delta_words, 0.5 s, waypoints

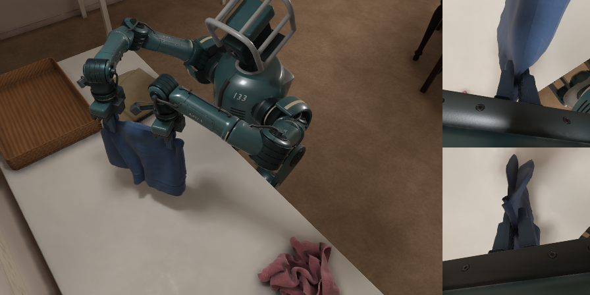R -306 808 752, -1 100 0, 31 1 95, 8. L -130 811 690, 0 100 1, 31 -1 95, 8. Base. Camera 1886, 2 77 64, 100 -2 0

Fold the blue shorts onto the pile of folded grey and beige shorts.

R up 2 away 13 cw 13 close 4 L left 16 up 2 near 25 cw 13 close 3 B500500500
